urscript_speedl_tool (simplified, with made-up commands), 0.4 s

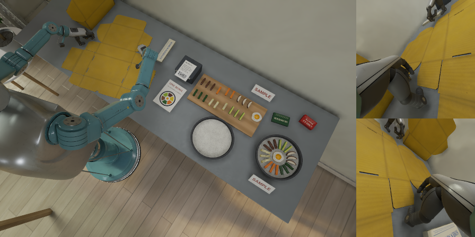R -258 1056 692, -6 99 12, -44 -14 89, 28, tips 16 17 107, 16 77 108, 6 44 74. L -630 1055 817, 13 99 6, -89 14 -44, 29, tips 16 -17 107, 16 -77 108, 6 -44 75. Base. Camera 1066, -4 96 26, 100 5 0

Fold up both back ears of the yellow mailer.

right: speedl(in_tool([0.000, -0.002, 0.024, 0.00, 0.01, 0.00]), a=5)
right: rq_move(179)
right: set_thumb([0.000, 0.000, 0.000])
right: set_index([0.000, 0.000, 0.000])
right: set_middle([0.000, 0.000, 0.000])
left: speedl(in_tool([0.000, 0.003, 0.026, 0.00, 0.00, 0.00]), a=5)
left: rq_move(179)
left: set_thumb([0.000, 0.000, 0.000])
left: set_index([0.000, 0.000, 0.000])
left: set_middle([0.000, 0.000, 0.000])
set_base([0.000, 0.000, 0.000])
